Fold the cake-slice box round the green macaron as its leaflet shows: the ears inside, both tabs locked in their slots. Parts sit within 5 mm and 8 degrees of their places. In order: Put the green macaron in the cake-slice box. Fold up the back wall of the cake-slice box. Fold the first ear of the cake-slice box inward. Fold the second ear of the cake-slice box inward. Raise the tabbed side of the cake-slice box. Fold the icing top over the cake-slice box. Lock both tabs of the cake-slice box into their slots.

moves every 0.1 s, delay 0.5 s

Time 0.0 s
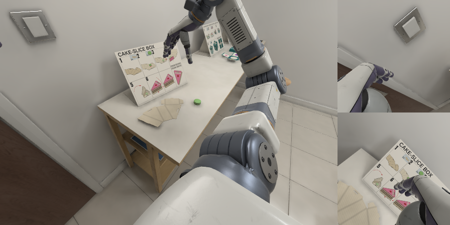C542 R508547376500600500420500560096t515488623i521606624m504606625r487607622l472604602e582558343 L398520328500600500580500440096t515512623i521394624m504394625r487393622l472396602e417514242 E447543

hold
R500498500 L500498500
R500493500e500493500 L500493500e500493500
R500486500e500486500 L500486500e499486500
R500479500e500479500 L500479500e499479500
R500474499e499475501 L500474499e502475501
R500470500e498473502 L500470500e506472502
R500473500e499475501 L500473500e504474501
R500476500e500476500 L500476500e501477500
R500478500e500478500 L500478500e500478500
R500479500e500479500 L500479500e499479500
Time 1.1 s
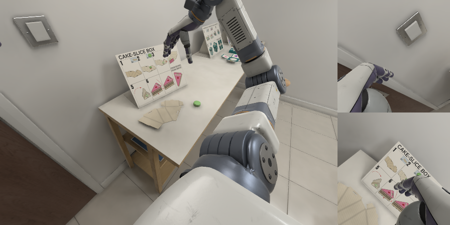C542 R508547376500600500420500560096t515488623i521606624m504606625r487607622l472604602e581558343 L398520328500600500580500440096t515512623i521394624m504394625r487393622l472396602e417514242 E447543

R500479500e500479500 L500479500e499479500
R500479500e501478499 L500479500e499478500
R500478500e500478500 L500478500e500477500
R500478500e500478500 L500478500e500477500
R500477500e500478500 L500477500e500478500
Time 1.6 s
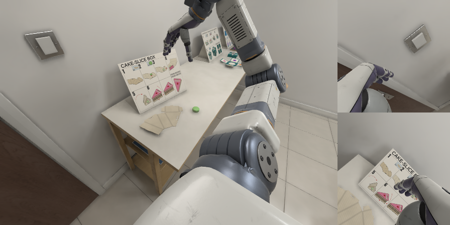C542 R508546376500600500420500560096t515488623i521606624m504606625r487607622l472604602e581556343 L398518328500600500580500440096t515512623i521394624m504394625r487393622l472396602e418513243 E447543

R500478500e500478500 L500478500e499478500
R500481500e502479499 L500481500e496480499
R500487500e503484498 L500488500e494484498
L500495500e495492499
hold
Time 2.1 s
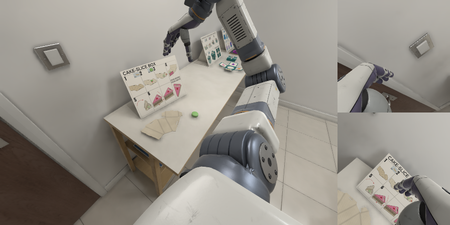C542 R508546376500600500420500560096t515488623i521606624m504606625r487607622l472604602e581557343 L398518328500600500580500440096t515512623i521394624m504394625r487393622l472396602e418513242 E447543

hold
hold
hold
hold
hold
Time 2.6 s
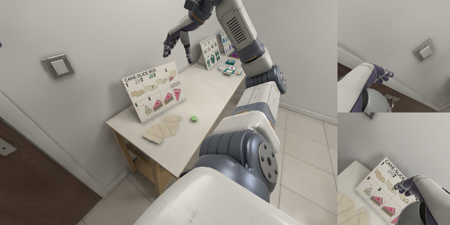C542 R508547376500600500420500560096t515488623i521606624m504606625r487607622l472604602e582558343 L398520328500600500580500440096t515512623i521394624m504394625r487393622l472396602e416514242 E447543

R499501501
R499503502
R498506502
R498509502500500499500
R496511503
R495513504500500499500
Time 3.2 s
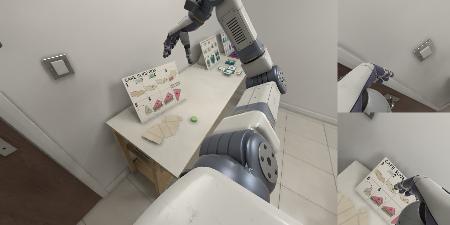C542 R508548376500600500420500560096t515488623i521606624m504606625r487607622l472604602e582558343 L398520328500600500580500440096t515512623i521394624m504394625r487393622l472396602e416514242 E447543

R494516504500500499500e499507500 Le500500499
R493519504500500498500e499509500
R492521504e501509499
R491525503500499498500e502508498
R490527502e499510499
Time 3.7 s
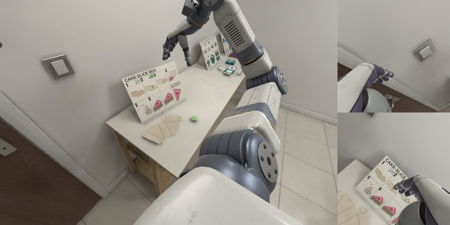C542 R507551377501600500420501560096t515488623i521606624m504606625r487607622l472604602e582558342 L398520328500600500580500440096t515512623i521394624m504394625r487393622l472396602e416514242 E447543

R489528502500498498500e499511500
R487530501500497499500e498511500
R485534499500497499500e497512500
R483535496500496499500e497513500
R481536494499495499500e496513501
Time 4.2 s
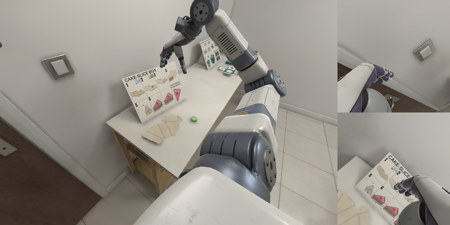C542 R504560379503600500420503560096t515488623i521606624m504606625r487607622l472604602e582562342 L398520328500600500580500440096t515512623i521394624m504394625r487393622l472396602e417514242 E447543

R480537492499494499500e494514502
R478537490499494500500e494514502
R477536487500493500500e493515502
R475537483500492500500e493515502
R474535480500491500500e491515503
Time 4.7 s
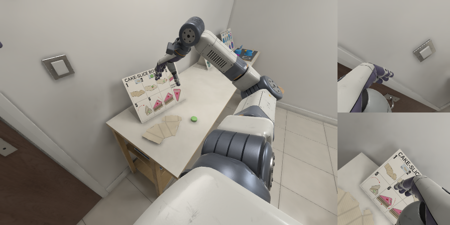C542 R497576379506600500417505556096t515488623i521606624m504606625r487607622l472604602e581568342 L398520328500600500580500440096t515512623i521394624m504394625r487393622l472396602e416514242 E447543

R473535477499490501500e490515503
R473534474499490501500e489515503
R473532472499489501500e488513504
R473530470499489502500e487512504
R474528468499488502500e488512504
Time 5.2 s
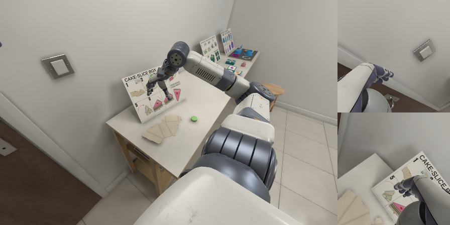C542 R486594374508600500411507546096t515488623i521606624m504606625r487607622l472604602e578573343 L398520328500600500580500440096t515512623i521394624m504394625r487393622l472396602e417514242 E447543

R476526467500488502500e487510504
R477523466500488502500e487508505
R479521466500488502500e487506505
R481519466499489502500e487505505
R484518466499489502500e488503505
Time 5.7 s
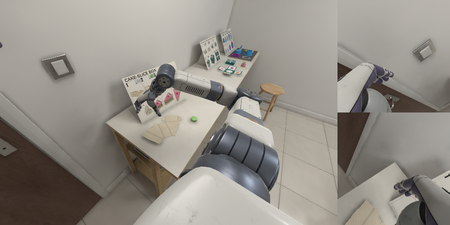C542 R473610361507600500405506529096t515488623i521606624m504606625r487607622l472604602e573580345 L398520328500600500580500440096t515512623i521394624m504394625r487393622l472396602e416514242 E447543

R486516467499489502500e488502505
R488514469500490502500e489502504
R490512472500491502500e489501504
R493510474500491501500e491501504
R494509476499492501500e491501503
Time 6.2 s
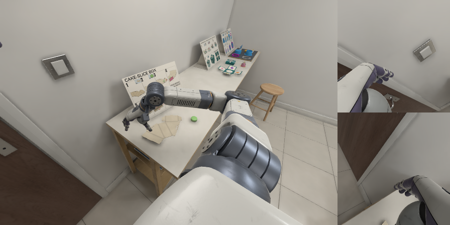C542 R462622344504600500401504510096t515488623i521606624m504606625r487607622l472604602e566584347 L398520328500600500580500440096t515512623i521394624m504394625r487393622l472396602e417514242 E447543

R495507480499493501500e492500503
R497507483500494501500e495498503
R498505486500495501500e495500502
R498503489e496500501
R499503493500498500500e497500501
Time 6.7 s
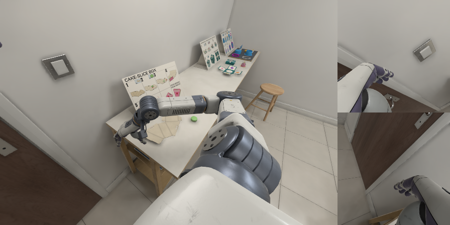C542 R457628329501600501400501493096t515488623i521606624m504606625r487607622l472604602e560585350 L398520328500600500580500440096t515512623i521394624m504394625r487393622l472396602e417514242 E447543

hold
hold
R500500500
hold
hold
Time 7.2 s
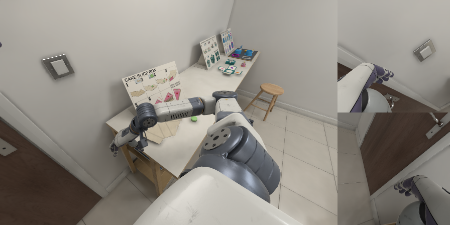C542 R455631321500600500401500483096t515488623i521606624m504606625r487607622l472604602e557585351 L398520328500600500580500440096t515512623i521394624m504394625r487393622l472396602e417514242 E447543

hold
L498502500500501500500
L495507501500502499500
L491515501499503499500
L488523500499505498500
L484530499499507498500
L481536498499509498500
L480543496499510497500e469535489
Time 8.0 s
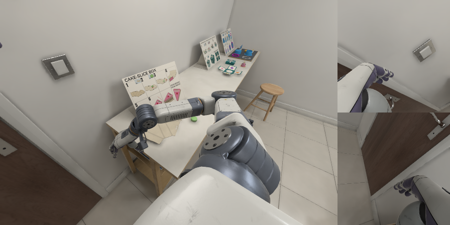C542 R455632320500600500402500482096t515488623i521606624m504606625r487607622l472604602e557585351 L398521328500600500580500440096t515512623i521394624m504394625r487393622l472396602e416514242 E447543

L480550493499511497500e467542487
L480556489500511497500e465547482
L480561486500512497500e466551475
L482564481501513497500e468555471
L486568476501513497500e472560467
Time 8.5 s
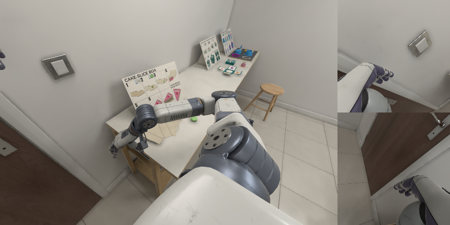C542 R455632320500600500402500482096t515488623i521606624m504606625r487607622l472604602e557585351 L391534328503600498573496431096t515512623i521394624m504394625r487393622l472396602e407522239 E447543

Re500504500 L490570470501513498500e476561461
L495570466501513499500e481561455
L500569461502512499500e486559450
L506567456502512499500e493559447
L512564452502512500500e498554444
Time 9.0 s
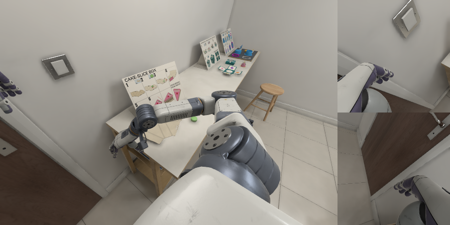C542 R455632320500600500402500482096t515488623i521606624m504606625r487607622l472604602e557585351 L382563321507600497557494418096t515512623i521394624m504394625r487393622l472396602e391545229 E447543

L517559451502512501500e504548443
L522553450501512502500e508541443
L526547449501512502500e512535444
L529540450501512502500e514528445
L531535452500511502500e515521447
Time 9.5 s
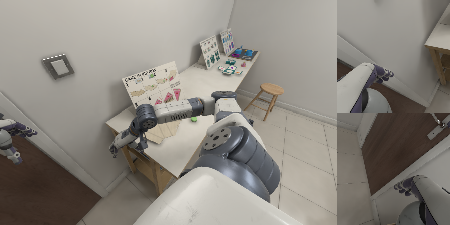C542 R455632320500600500402500482096t515488623i521606624m504606625r487607622l472604602e557585351 L382597303508600498538496408096t515512623i521394624m504394625r487393622l472396602e382575207 E447543

L532529455500511502500e516515452
L533523458500511501500e516510456
L531517463500510501500e515506461
L528513468500508501500e513502468
L524510473500507501500e511500474
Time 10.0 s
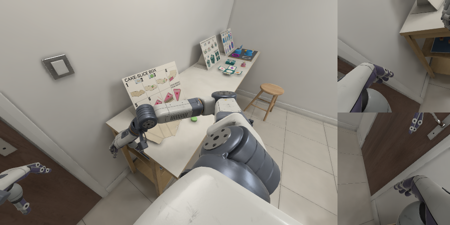C542 R455632320500600500402500482096t515488623i521606624m504606625r487607622l472604602e557585351 L394620278504600500519499402096t515512623i521394624m504394625r487393622l472396602e386595178 E447543

L521507479500506501500e508499479
L516505484499505500500e506499486
L510503490
hold
L501500499500500500500
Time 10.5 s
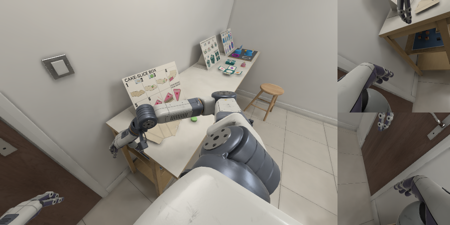C542 R455632321500600500402500482096t515488623i521606624m504606625r487607622l472604602e557585351 L408630260501600500503500400096t515512623i521394624m504394625r487393622l472396602e394600157 E447543

hold
hold
hold
Lt509495502i500496498m500499500
Lt540471500i501488494m500489498r500496499l500499499
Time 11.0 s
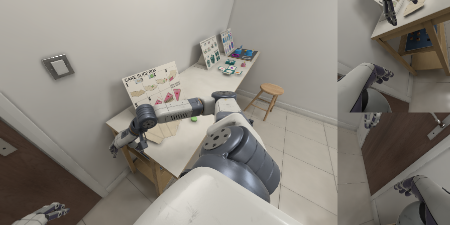C542 R455632320500600500402500482096t515488623i521606624m504606625r487607622l472604602e557585351 L414632254500600500497500400096t515512623i521394624m504394625r487393622l472396602e397599150 E447543

Lt559440485i504472483m500473493r498485494l497496497
Lt548416465i505464474m500465486r497476489l493488491
Lt506412453i505471476m500470483r496474484l489482485
Lt483439464i503487487r497482487l491484485
Lt483472482m501491492r498490492l494490488
Lt488492497i501500500m501499500l498497496
Lt494503506i501505504m500534519r501514510l499500500
Lt490511513i502515513m500589509r504562518l504531517
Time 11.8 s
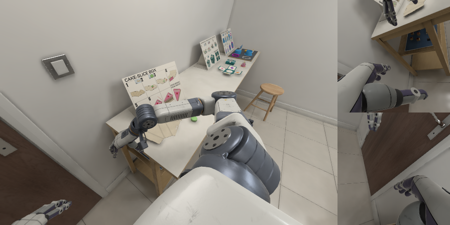C542 R455632320500600500402500482096t515488623i521606624m504606625r487607622l472604602e557585351 L414632254500600500497500400074t575459611i524371611m504368619r486379616l470393601e397599150 E447543

Lt484518516i502525517m501604465r506597487l513572506
Lt479516511i502518512m501570439r506583446l516581473
Lt482510506i501512506l510552454
Lt491505502i500506502l505514462
Lt497503499i500503501m500500495l503499484
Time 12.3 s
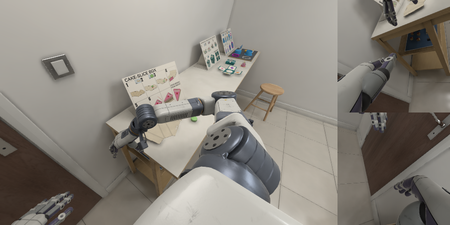C542 R455632320500600500402500482096t515488623i521606624m504606625r487607622l472604602e557585351 L414632254500600500497500400025t558400578i527361603m505358613r483363606l461379588e397599150 E447543

Lt500503501i499503501r500499495l501498494
Lt500503501l501500497
Ri501500500r500487501l500497502 Lt500502501
Ri502500500m501500500r500460494l502476507
Rm502500500r502439468l506444494
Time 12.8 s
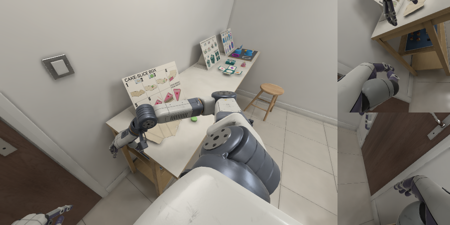C542 R455632320500600500402500482096t515488623i521606624m504606625r487607622l472604602e557585351 L414632254500600500497500400000t533419594i529387621m505460566r490464564l477464561e397599150 E447543

Ri502500500m502500500r503449451l507439465
Rr503475453l504462452
Rl501490466
Rl500500488
Rr500500497l501501495
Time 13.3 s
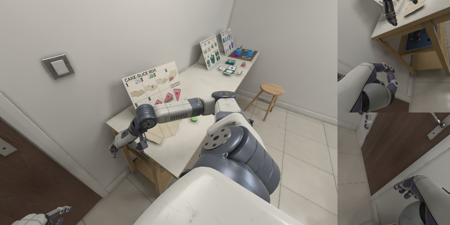C542 R455632320500600500402500482096t515488623i522605624m504606625r487590622l472598606e557585351 L414632254500600500497500400000t533422595i528390621m505460564r490463559l478463555e397599150 E447543

B500498495
Rl501500498 B500493484
B500487469
B500481455
B501476443
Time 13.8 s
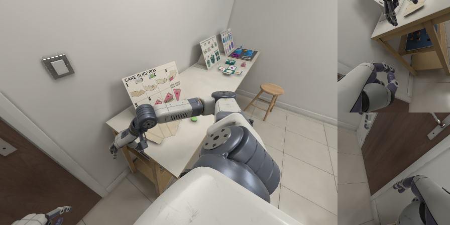C542 R455632320500600500402500482096t515488623i524605624m506606625r490540568l478539563e557585351 L414632254500600500497500400000t533422595i528390621m505460564r490463559l478463555e397599150 E447543

B503472435
Rl500501500 B504469428
B505468424
B507469425
B509471428
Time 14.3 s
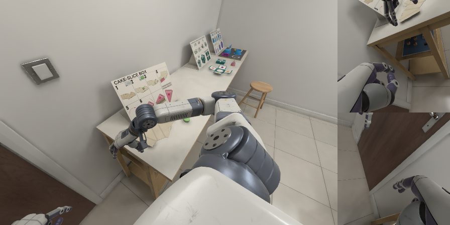C542 R455632321500600501402500482096t515488623i524605624m506606625r490540566l479539560e557585351 L414632254500600500497500400000t533422595i528390621m505460564r490463559l478463555e397599151 E447543

B510474435
B509478445
B507484457
B505490471
B503495485
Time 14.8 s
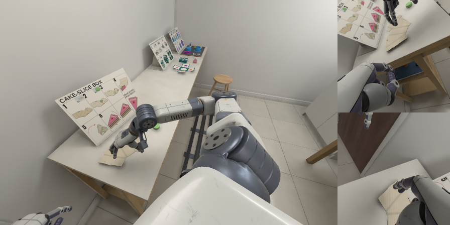C542 R455632320500600500402500482096t515488623i524605624m506606625r490540566l479539560e557585350 L414632254500600500497500400000t533422595i528390621m505460564r490463559l478463555e397599150 E447543

hold
hold
hold
hold
hold
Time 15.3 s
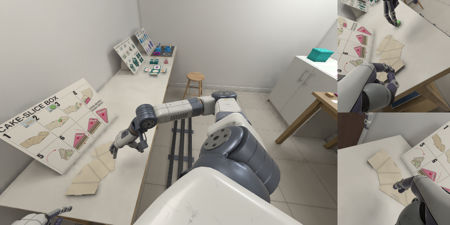C543 R454632320500600500402500482096t515488623i524605624m506606625r490540566l479539560e556585350 L414631253500600499497499400000t533422595i528390621m505460564r490463559l478463555e396599150 E447543

hold
hold
hold
hold
E512506
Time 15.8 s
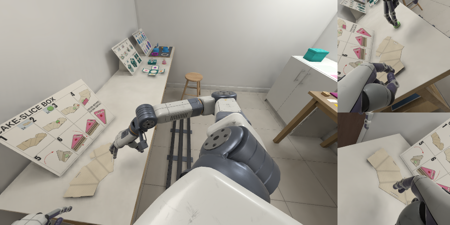C542 R455632321500600500402500482096t515488623i524605624m506606625r490540566l479539560e557585351 L414632254500600500497500400000t533422595i528390621m505460564r490463559l478463555e397599151 E447543

E538519
E572535
E601550
E616557
E613555
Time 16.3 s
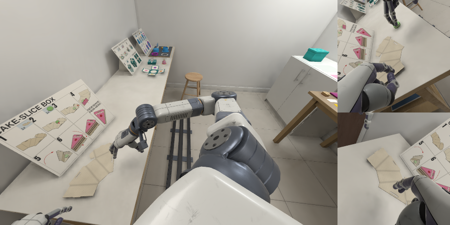C542 R455632321500600500402500483096t515488623i524605624m506606625r490540566l479539560e557585351 L414632254500600500497500400000t533422595i528390621m505460564r490463559l478463555e397599151 E447543

E591544
E557528
hold
hold
hold
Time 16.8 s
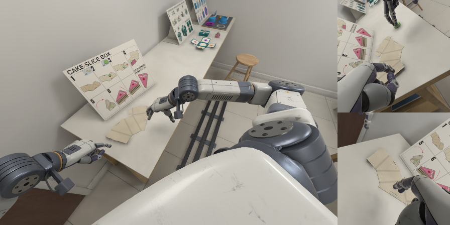C554 R498627333500600500403500525096t515488623i524605624m506606625r490540566l479539560e603581318 L433627289500600500456500410000t533422595i528390621m505460564r490463559l478463555e374594202 E471555

hold
hold
hold
R503500507t500506501i500491501m500493500 L507503507
R507501515500499500500t500512501i500485501m500488500 L515508515499501501500
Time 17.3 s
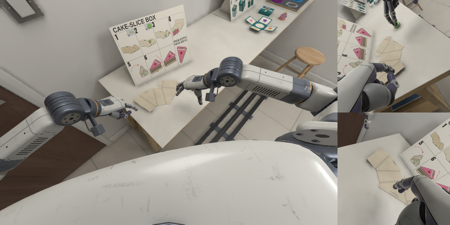C562 R524624332500600500413500549096t515488623i524605624m506606625r490540566l479539560e622578291 L451624306500600500434500425000t533422595i528390621m505460564r490463559l478463555e372592237 E486562

R512502527t500513501i500486500m500488500 L528514528498502501500
R516504537500498500500t500512500i500496500m500488500 L537520538498503502500
R519505545500498500500t500505500i500497500m500495500 L546524547498503503500
R521506548500497501500t500504500m500495500 L549526549498504503500
R520506546t500506500i500494500m500498500r500500499l500500499 L548527548498504502500
R519506542500498500500t500501500i499500500m501500500r499500500 L544527544498503502500
R514508532i499500500m500499500 L534524534499502502500
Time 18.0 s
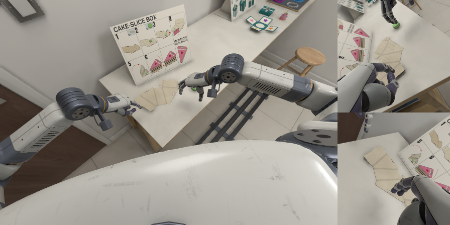C562 R527625337500600500412500548080t515499624i524591625m506596625r490540566l479539560e623578291 L456627311499600499433498425000t533422595i528390621m505460564r490463559l478463555e377597245 E486562

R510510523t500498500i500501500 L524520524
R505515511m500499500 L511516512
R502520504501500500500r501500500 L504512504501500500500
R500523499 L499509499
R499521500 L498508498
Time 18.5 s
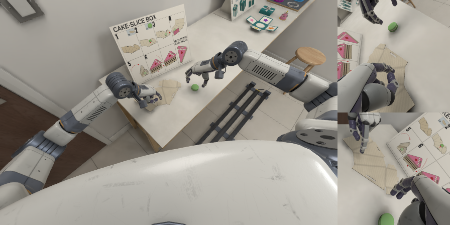C562 R536628359500600500411500545065t515507624i524587625m506589625r490540566l479539559e619579295 L478640334495600494429492430000t533422595i528390621m505460564r490463559l478463555e400606269 E486562

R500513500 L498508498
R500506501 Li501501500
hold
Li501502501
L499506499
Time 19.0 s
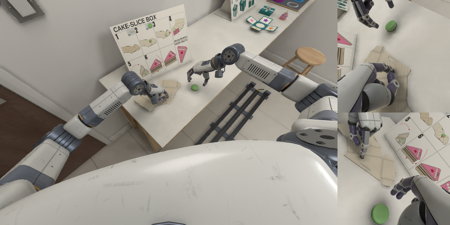C562 R539635365500600500410500544067t515506624i524588625m506588625r490540566l479539559e616583297 L484646340494600494429492431000t533422595i528390621m505460564r490463559l478463555e408607274 E486562

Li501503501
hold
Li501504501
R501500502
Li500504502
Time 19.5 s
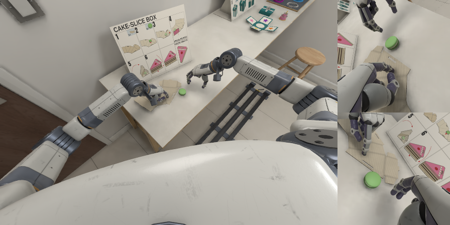C562 R539639365500600500410500544067t515506624i524588625m506588625r491540566l479539559e616584297 L484647340495600496429494430000t533422595i529389621m505460564r490463559l478463555e408608273 E486562

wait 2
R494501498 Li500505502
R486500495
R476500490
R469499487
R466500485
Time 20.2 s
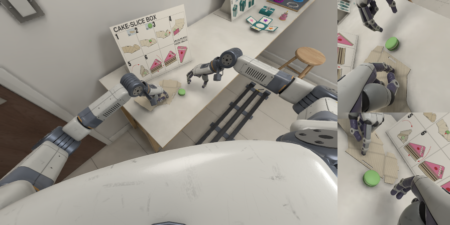C562 R539639365500600500410500544067t515506624i524588625m506588625r491540566l479539559e616584297 L484647340496600496429494430000t533422595i529389621m505460564r490463559l478463555e408608273 E486562

R466500486 Li500505502
R472500489
R480500492 Li500506502
R490500496
hold
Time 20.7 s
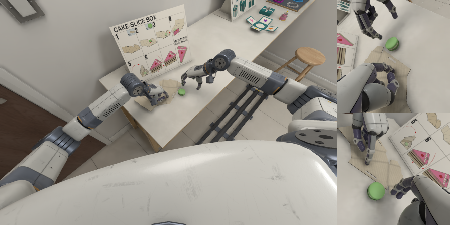C562 R529638361500600500410500544067t515506624i524588625m506588625r491540566l479539559e613586298 L484647340496600496429494430000t533422595i529389621m505460564r490463559l478463555e408608273 E486562

hold
R500509501t500505500i500495500m500495500
R500516501 Li501506502
R500520500t500505500i500495500m500495500 L499507499
R500516501t500505500i500495500m500495500
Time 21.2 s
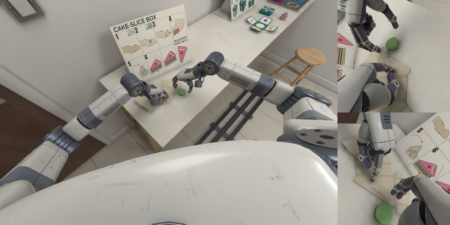C562 R519638357500600500410500544067t515506624i524588625m506588625r491540566l479539559e608590301 L484647340496600496429494430000t533422595i529389621m505460564r490463559l478463555e408608273 E486562

R500511501t500504500i500495500m500495500 L498507498
Rt500504500i500495500m500495500 Li500506502
R500502501t500504500i500495500m500495500
Rt500504500i500495500m500495500 L499507498i500507502
Rt500504500i500495500m500495500
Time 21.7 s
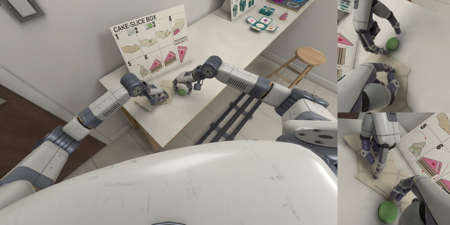C562 R519644357500600500410500544057t515510624i524583625m506583625r491540566l479539559e608592300 L484647341496600496429494430000t533422595i529390621m505460564r490463559l478463555e408608273 E486562

Rt500504500i500495500m500495500
Rt500504500i500495500m500495500
R500499501t499500500i500495500m500495500
R500495500t500502500i500499500m500499500 L500507496i500507503
R499491500t500508499i500498499m500498499r500500498l500500499 L501507494
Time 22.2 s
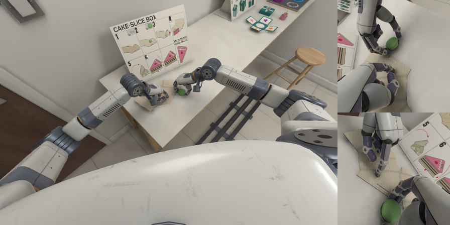C562 R519646357500600500410500544043t515517624i524575625m506575625r491540566l479539559e607593300 L484647341496600496429494430000t533422595i529390621m505460564r490463559l478463555e407608272 E486562

R497488500t501514498i499497499m500497498r500500497l500500497 L504507490i500508503
R495488499i499495499m500495498e499494505 L506507487
R491492498t501512498i499493499m500493498r500500497 L507507485
R487496497r500500497l501501498 L506507486i503508502
R481500495l501501498 L505507488i503508502
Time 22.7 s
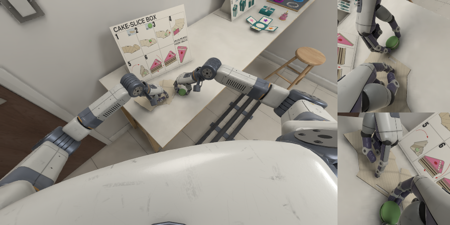C562 R519644356500600500410500544039t515517625i524570626m506571626r491540566l479539559e607592300 L484647340496600496429494430000t533422595i528390621m505460564r490463559l478463555e408608272 E486562

R478500494r499500497l501501498 L504507490
R477500493t501512498l500500498 Li503509503
R479500494r500501497l500500498 L500507497i504509503
R483504496 L498507499
R488507497r500501498l500501498 L497507500
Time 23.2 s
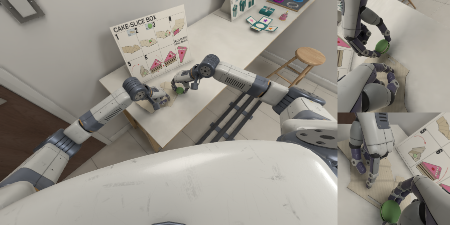C562 R514641355500600500410500544036t515520624i524571626m507571625r491540561l479540555e606592302 L487647336496600496429494430000t533422595i527390621m505460564r490463559l478463555e408610271 E486562

R494507499
R497503499
Rr500501499 Li500508503
hold
Li499507502
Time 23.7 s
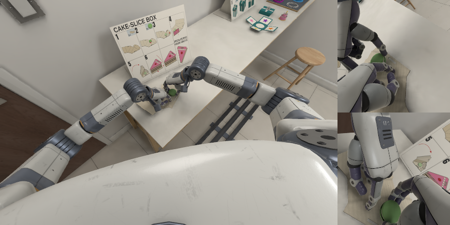C562 R504641353500600500410500544036t515520624i524571626m507571625r491541558l479540553e600595305 L488647335496600496429495430000t533422595i530390621m505460564r490463559l478463555e408610271 E486562

R501503501r499502499 Li499507502
R501506500
R500508500500501500500 Li499507502
R500508500 Li499507502
hold
R500503501 Li498507502
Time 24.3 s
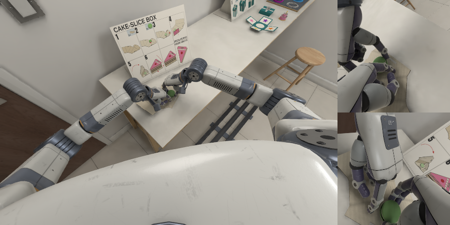C562 R503642352500600500410500544036t515520624i524571626m507571625r490542556l478541551e598597305 L488647335496600496429495430000t533422595i530391622m505460564r490463559l478463555e408610271 E486562

hold
Li498507503
hold
Rt501509499i500495499m500495499
Rt500503500i500498500m500498500
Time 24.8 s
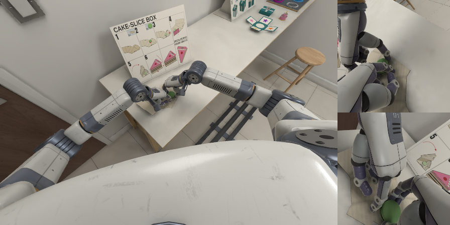C562 R503645352500600500411500545036t515520624i524571626m507571625r490543556l478541551e598598304 L488647335496600496428495430000t533422595i530390621m505460564r490463559l478463555e408610271 E486562

Rt500499500i500501500m500501500
Rt500497500i500504500m500503500
Rt500496500i500504500m500504500
Li499506502
Rt500500499i500503500m500503500r500498502l500499502
